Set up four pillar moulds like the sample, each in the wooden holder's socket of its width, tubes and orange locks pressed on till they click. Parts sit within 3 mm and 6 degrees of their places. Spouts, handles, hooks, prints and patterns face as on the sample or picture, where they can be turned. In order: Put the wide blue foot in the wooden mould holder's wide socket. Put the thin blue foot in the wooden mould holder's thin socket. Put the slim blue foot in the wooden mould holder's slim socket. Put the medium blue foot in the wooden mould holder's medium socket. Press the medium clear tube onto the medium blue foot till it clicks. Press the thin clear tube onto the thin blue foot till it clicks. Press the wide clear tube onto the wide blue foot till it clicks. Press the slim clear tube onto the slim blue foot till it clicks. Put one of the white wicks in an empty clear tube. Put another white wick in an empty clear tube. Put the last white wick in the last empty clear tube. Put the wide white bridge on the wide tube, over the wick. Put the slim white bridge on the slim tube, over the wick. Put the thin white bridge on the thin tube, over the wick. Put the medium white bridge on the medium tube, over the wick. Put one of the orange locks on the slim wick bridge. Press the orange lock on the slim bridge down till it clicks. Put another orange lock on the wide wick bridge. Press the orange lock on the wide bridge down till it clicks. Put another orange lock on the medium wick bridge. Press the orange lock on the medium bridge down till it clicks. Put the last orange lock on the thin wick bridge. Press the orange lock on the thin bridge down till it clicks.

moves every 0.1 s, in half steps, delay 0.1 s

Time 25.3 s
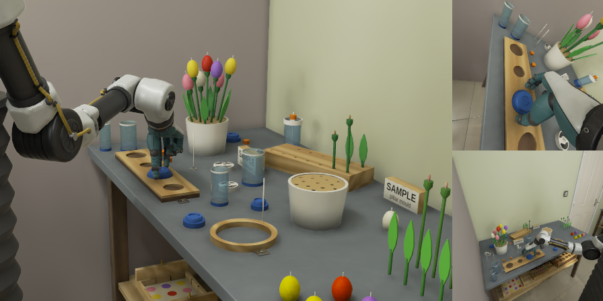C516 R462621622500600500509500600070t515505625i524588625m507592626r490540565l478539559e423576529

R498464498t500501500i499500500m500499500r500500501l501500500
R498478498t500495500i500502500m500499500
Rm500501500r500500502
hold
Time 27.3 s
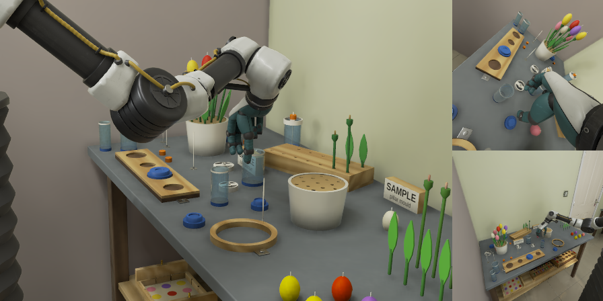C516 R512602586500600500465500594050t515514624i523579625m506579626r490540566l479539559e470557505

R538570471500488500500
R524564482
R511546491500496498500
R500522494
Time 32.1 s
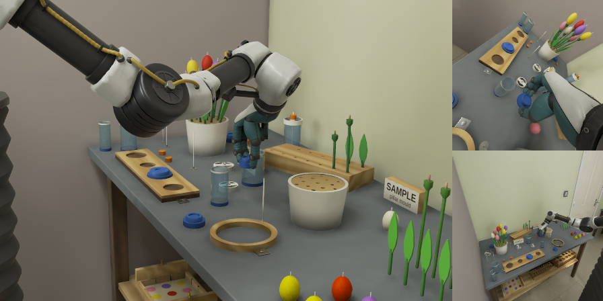C516 R512602587501600500460500592032t515522624i524569625m506569625r490542556l478542551e471555508

R427470564500508502500
R420488572500508500500
R416502573500508500500
R416508573500508500500
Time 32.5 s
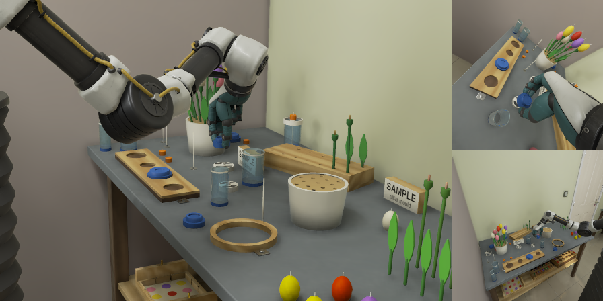C516 R497597601500600500466500594032t515522624i524569625m506569625r490542556l478542551e463561515

R418512570500508500500
R416516569500510500500
R418518570500510498500
R418520570502508498500
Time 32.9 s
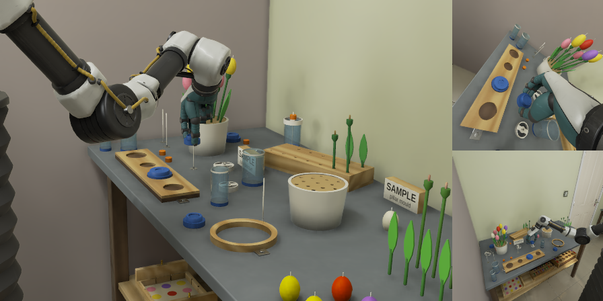C516 R480601617499600499472500596032t515522624i524569625m506569625r490542556l478542551e448566528

R418522570502508498500
R418528570500508500500
R422528568500508500500
R425530564500508500500
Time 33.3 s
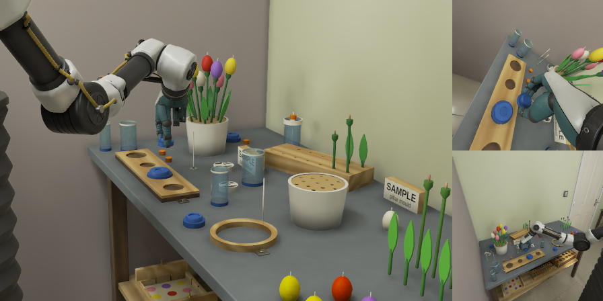C516 R463607632500600500478500598032t515522624i524569625m506569625r490542556l478542551e433566540

R438530551502508498500
R459530531
R479524512
R494510503
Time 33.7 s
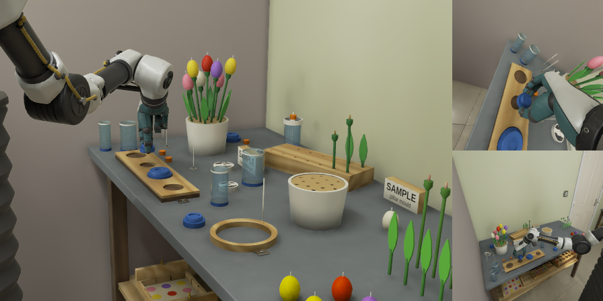C516 R452614642500600500482500598032t515522624i524569625m506569625r490542556l478542551e423563548

R498500500500500500500
hold
hold
Rt500512497m501495499r500501500
hold
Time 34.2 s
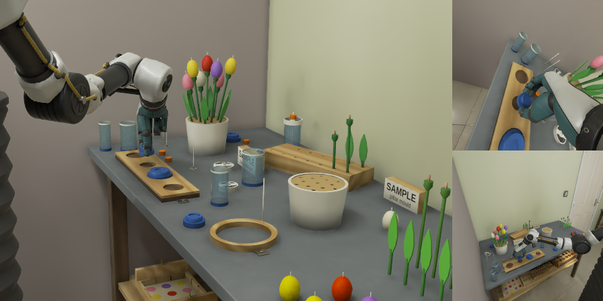C516 R452615642500600500482500598032t515522624i524569625m506569625r490542556l478542551e423563548

hold
hold
hold
R500496500
R500498500
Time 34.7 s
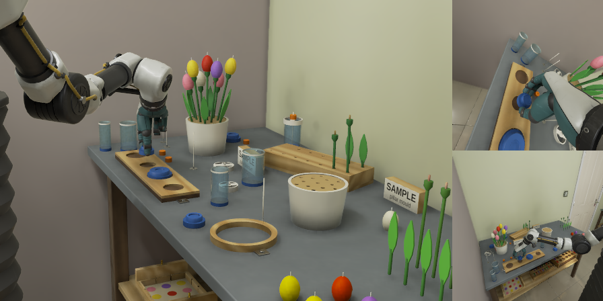C516 R452615642500600500482500598032t514523624i524569625m507570626r490543556l478542551e423563548

hold
hold
hold
R498510498502500498500
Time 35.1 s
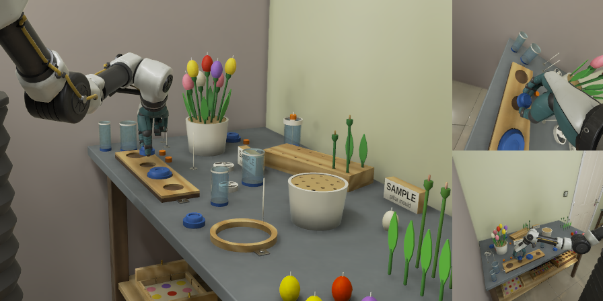C516 R452615642500600500482500598032t514523624i524569625m507570626r490543556l478542551e423563548

R500524498
R498528498
R498520500t502512498m499494498
R498516500
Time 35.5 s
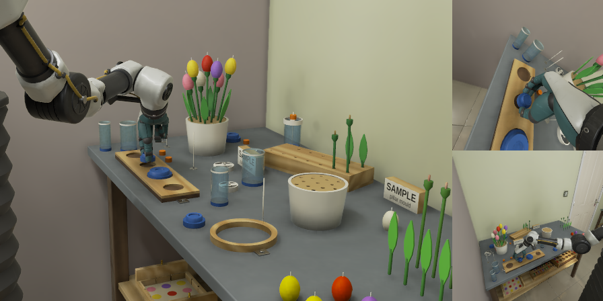C516 R452620642501600501482499598032t514523624i524569625m507570626r490543556l478542551e423563548

R498512500
R498506498
hold
hold
Rt501506499i500497499m500497499
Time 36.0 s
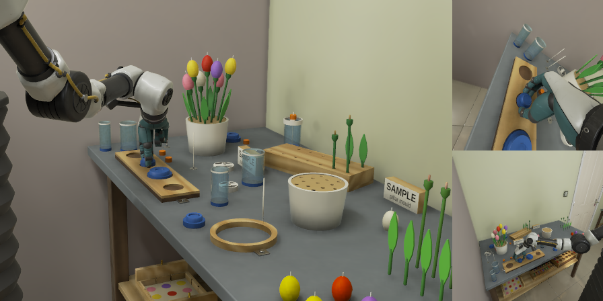C516 R452623642501600501482499598032t515522624i524569625m506569625r490543556l478542551e423562549

Rt500499500i500499500m500499500
Rt500498500i500502500m500502500
R496500498t500496500i500504500m500504500
Rt500493500i500508500m500508500r500499502l500499501
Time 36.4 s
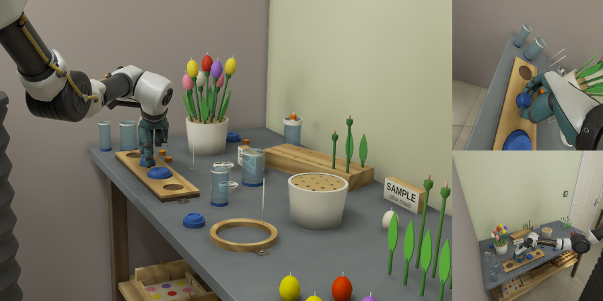C516 R452623642501600501482499598035t515521624i524571625m506571626r490543556l478542551e423562549

Rt500492500i500508500m500507500r500500504l500498505
Rt500492500r500499504l500499504
Rt500494500r500497504l501498504
Rr500498504l501499504
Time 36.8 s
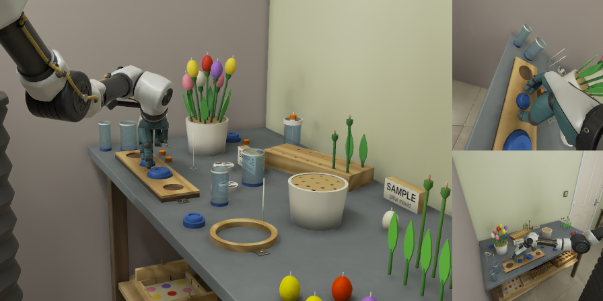C516 R452623642501600501482499598049t515514624i524579625m506578625r490542560l478540555e423562549

Rr500499505l501499504
R498494498t500499500
R498484498t500503500i500499500m500499500
R498470498t500509500i500496500m500496499r500500499l500501500
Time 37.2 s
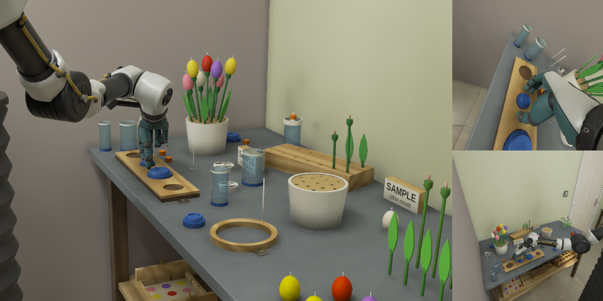C516 R452622642501600501482499598052t515512624i524579625m506578625r490540565l479539559e423562549

R496458498t501513499i499494500m500494499r500500497l501500497
R496462500t500501500i499500500m500501500r500500501l500500501
Ri500502500
Rr500500502l500500502
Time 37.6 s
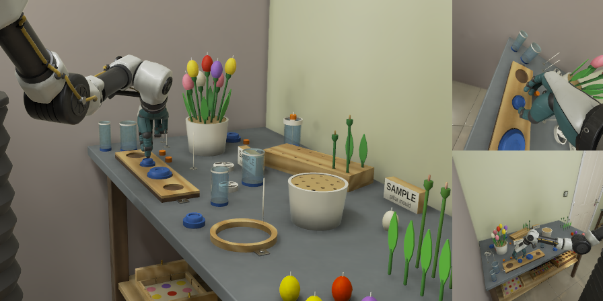C516 R452616642501600501482499598041t515520624i523576625m506575625r490540565l479539558e423563548

Rr500500501
hold
R503490490502504500500t500494500i500505500m500505500
R508478471502510500500
R519470445500518500500
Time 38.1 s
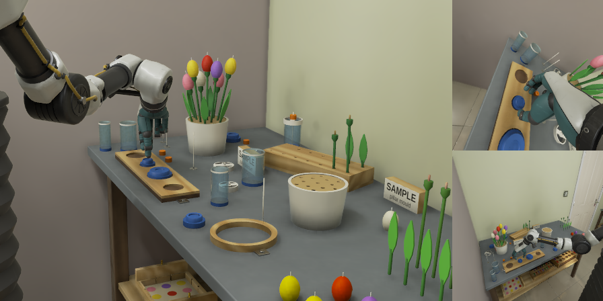C516 R453615642501600501483499599048t515515624i524579625m506579625r490540566l479539560e423564547

R528468424498526500500i500502500m500502500
R535470411498532500500
R536472405500534500500
R536476405500534500500
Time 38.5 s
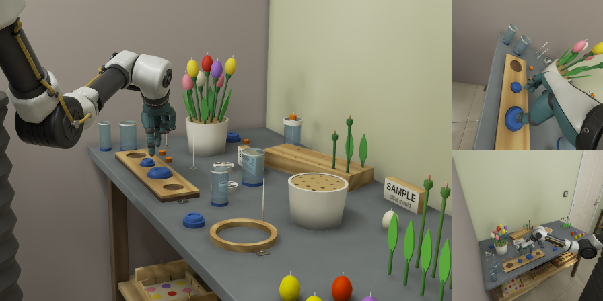C516 R458609627501600501501499600057t515511624i524583625m506583625r490540566l479539560e422573534

R536480405498534500500
R538482403498534500500
R538484401498534500500
R538486403498534502500
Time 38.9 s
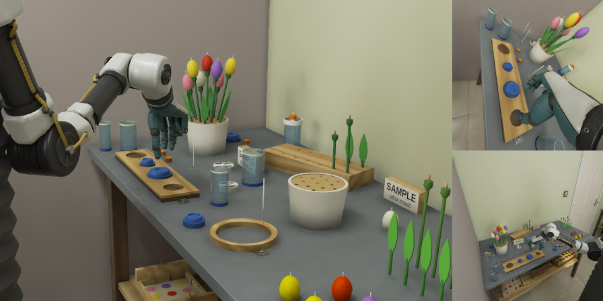C516 R467605607501600501526499597057t515511624i524583625m506583625r490540566l479539560e424580516

R538490403498536502500
R538492403498536500500
R536496403500534500500
R536506407500532500500
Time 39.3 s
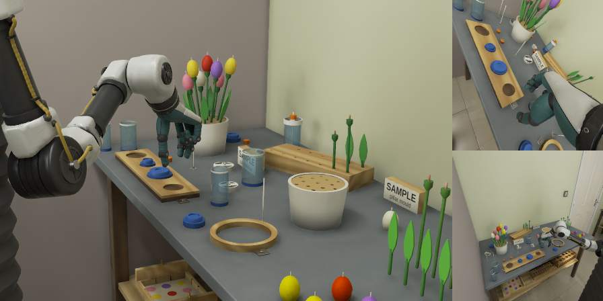C516 R475604586501600500550500587057t515511624i524583625m506583625r490540566l479539560e431581496

R533522412498530500500
R533538418498530500500
R530550424500528500500
R523552440500522500500
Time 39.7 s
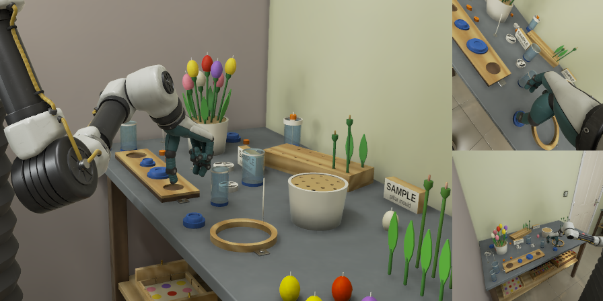C516 R483608567500600500568500573057t515511624i524583625m506583625r490540566l479539560e440576474

R513546461498514500500
R505530482500508500500
hold
hold
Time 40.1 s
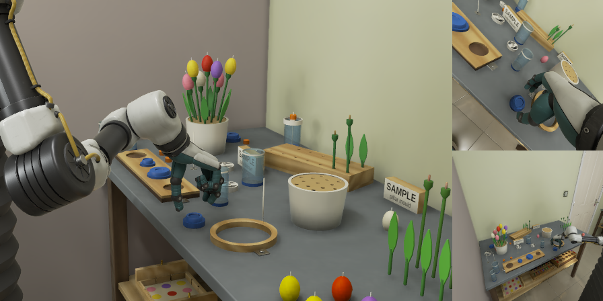C516 R486618557500600500576500565057t515511624i524583625m506583625r490540566l479539560e441573465

R500498502
hold
hold
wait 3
R498498506
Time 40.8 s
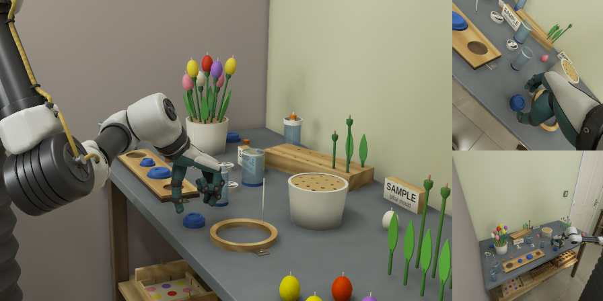C516 R487618557500600500577500564057t515511624i524583625m506583625r490540566l479539560e441573465

hold
hold
hold
R498518504
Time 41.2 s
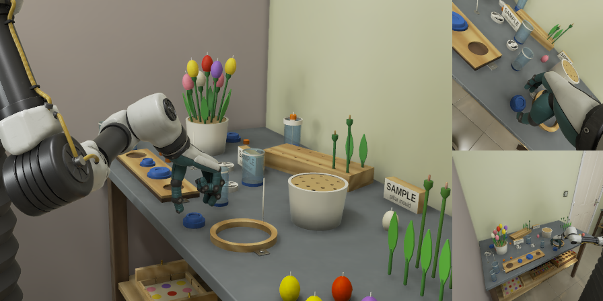C516 R486618557500600500577500564057t515511624i524583625m506583625r490540566l479539560e440573465

R498536506
R496538506
R498528502
R498514500
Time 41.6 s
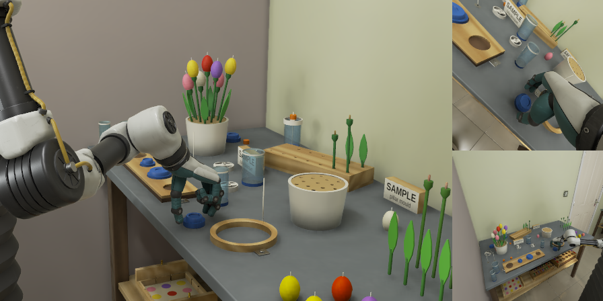C516 R486625558500600500577500564057t515511624i524583625m506583625r490540566l479539560e436575468

hold
R498498502
hold
Rt500507500i500494500m500494500
Rt500513500i500488500m500488500
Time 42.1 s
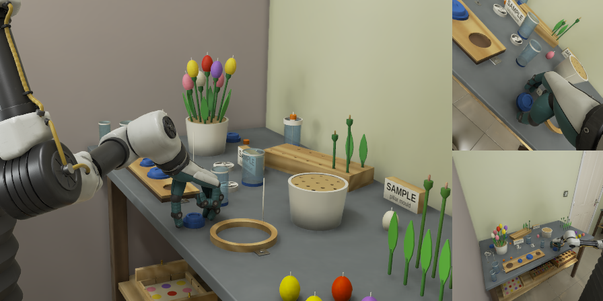C516 R486626558500600500577500564057t515511624i524583625m506583625r490540566l479539560e435576468

Ri500488500m500488500
Rt500501500i500499500m500499500
Rt500503499i500501499m500500499r500500499l500500499
Rt501508498i500500499m500498498r500500497l501500497
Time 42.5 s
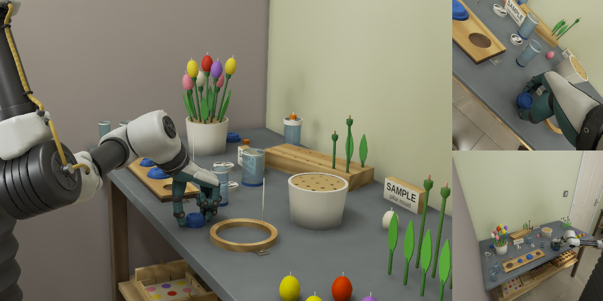C516 R486626558500600500577500564042t515518624i524574626m506575625r490540566l479539560e435576468

Rt501510499i500496500m500496499
Ri499496500m500495499r500500497l501501497
Rt500509499i499494499m500493499r500500497l501500497
Rt500510499i499494499m500492499l500500498
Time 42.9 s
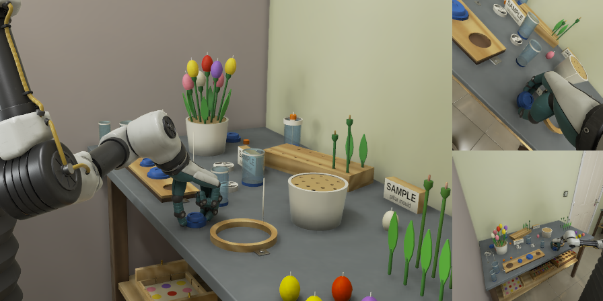C516 R486626558500600500577500564039t515521624i524574625m506576625r490540563l479539556e435576468

Rt500510498r500500497l500500498
Rt500511498l500500498
R500494502r500501497l500501498
R498476504
R495456512500498500500
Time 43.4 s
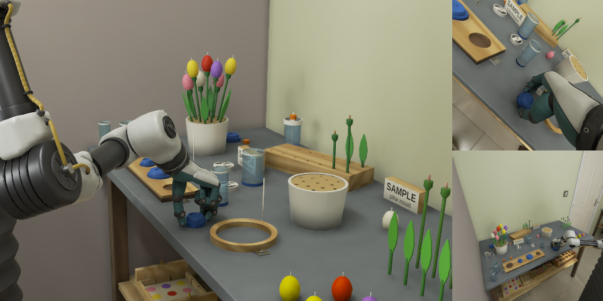C516 R486626558500600500577500564039t515520624i523573625m506575625r490540559l479540553e436576468

R490438529498494500500r500501498l500501499
R484428551498492500500
R479424566500490500500
R476432574500488500500r499501499l500501499
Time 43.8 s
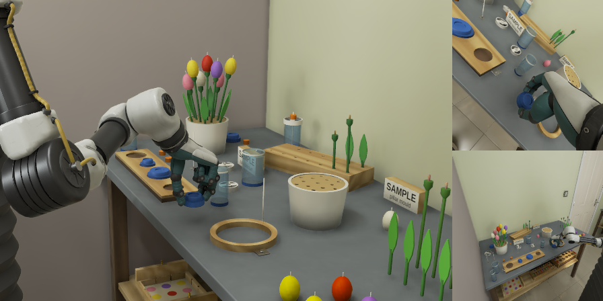C516 R485615563500600500574500567039t515520624i523573625m506575625r490541557l478541552e437577473

R474452578500486500500
R474476578500486500500
R471500584500486500500
R468518592500486500500
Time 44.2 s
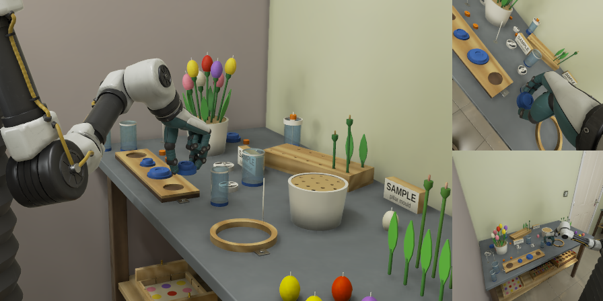C516 R480605579500600500568500574039t515520624i523573625m506575625r490542556l478542551e432581492

R468530592500484500500
R471534582500486500500
R479534555502490500500
R487530531502494498500
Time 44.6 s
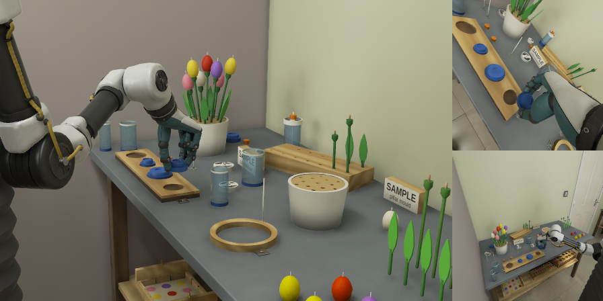C516 R474611598500600499559501580039t515520624i523573625m506575625r490542556l478542551e422582511

R495518510
hold
hold
hold
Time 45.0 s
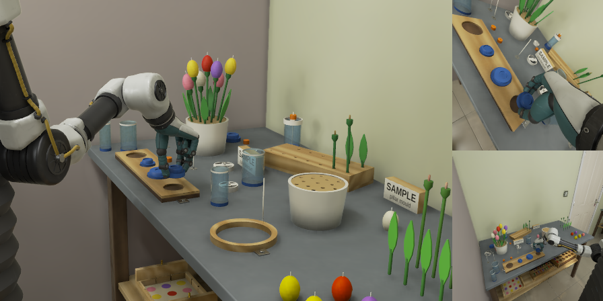C516 R472615602500600500557500582039t515520624i523573625m506575625r490542556l478542551e420581514

hold
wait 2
R498496498
hold
hold
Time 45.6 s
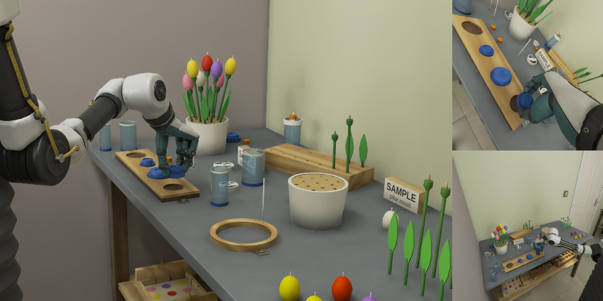C516 R472615602500600500557500582039t515520624i523573625m506575625r490542556l478542551e420581513

hold
R494508500
R490518499498500498500
R490526499
R496524502
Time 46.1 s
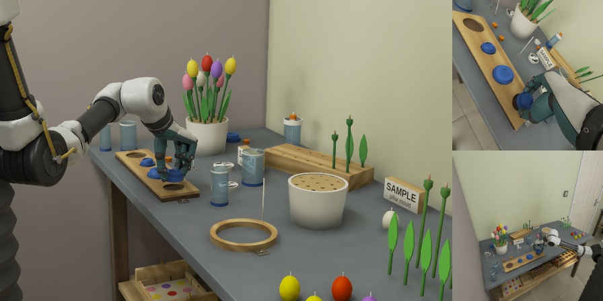C516 R471618602501600499557500582039t515520624i523573625m506575625r490542556l478542551e419582513

R498522500
R498516500
R498508500
hold
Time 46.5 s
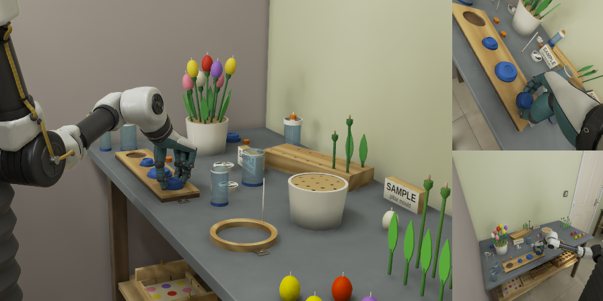C516 R471623602501600499557500582039t515520624i523572625m506574625r490542556l478542551e419582513

hold
Rt500506499i500498500m500497499
R498502498t501500500i500499500m500499500
Rt500498500i500502500m500502500
Rt500496500i500505500m500504500
Rt500493500i500508500m500508500r500499502l500499501
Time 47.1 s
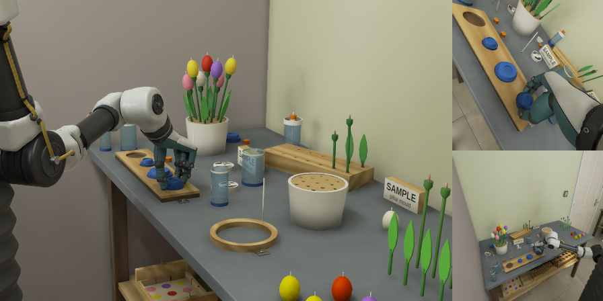C516 R471623602501600500557500582041t515518624i524574625m506575625r490542556l478542551e419582513

Rt500492500i500509500m500508500r501497503l501497503
Rt500493500i500508500r500499506l500499504
Rt500495500i500506500m500504500r500499504l501499503
Rr500500503l500501504
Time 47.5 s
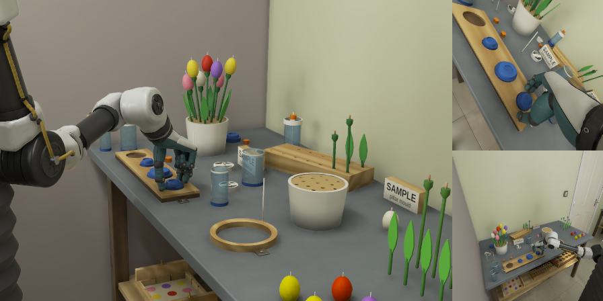C516 R471623602501600500557500582056t515511624i524582625m506582625r490540560l478540554e419582513

R496502500498500500500r500500502l501499504
R496496500t500501500r500500504l501499504
R496486500t500507500i500497500m500498500l501499502
R498472500t501512499i500494500m500495499r500501499l500501498
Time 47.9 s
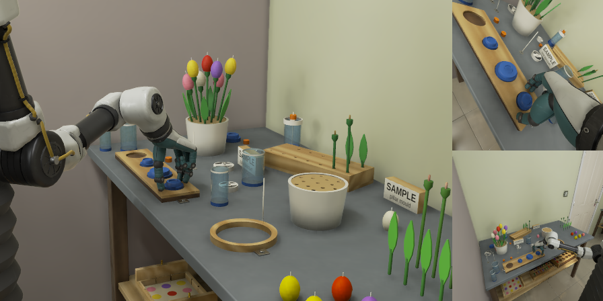C516 R471622602501600499557500582059t515510624i523585625m506584625r490540564l479539559e418582513

R498460500t501513499i500493500m500494499r500500497l501500497
R498464500t500496500i500499500m500500501r500500501l500500501
R498480500i500502500m500502501r500500502l500500502
Rr500500502l500500502
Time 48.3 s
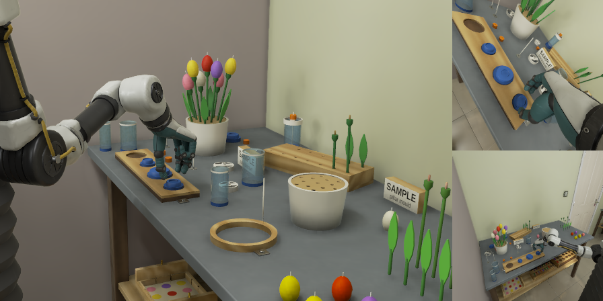C516 R471616602501600499557500582047t516518624i523579625m506580625r490540564l479539558e419582514

Rr500500501l500500501
R498496500r500500501
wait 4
Rt507494500i498506500m498489500r500494498l502496499
Rm497490501
Ri498504500m498484495
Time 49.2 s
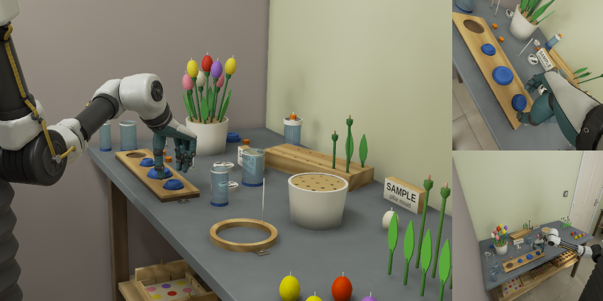C516 R471616602501600499557500582055t517511624i523583625m506579625r490539566l479538560e419582514

Rm500484494
Rm501485493r500500499
Rm501486492
Rm501487491
